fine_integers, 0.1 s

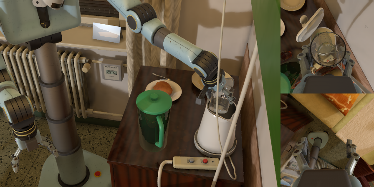R 516 -241 242, 0 0 -100, 0 -100 0, 104. L 650 446 284, -1 50 -87, 97 21 11, 76. Camera 1264 -321 1075, -65 42 -64, 55 83 -1
51573,-24085,24237,31411,-2,-15,10400,64993,44566,28362,-17051,-21665,-5738,7644

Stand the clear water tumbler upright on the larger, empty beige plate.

51547,-24113,24243,31410,-5,2,10397,64990,44531,28455,-17050,-21670,-5746,6225
